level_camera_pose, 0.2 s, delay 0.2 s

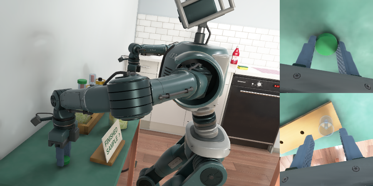R -8 377 1326, 1 100 0, 15 0 99, 46. L -199 465 647, 0 100 1, 14 -1 99, 37. Base. Camera 485, 4 31 95, 99 -11 0
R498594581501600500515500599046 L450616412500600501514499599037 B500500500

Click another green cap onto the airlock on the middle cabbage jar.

L451598417499600500514500599027
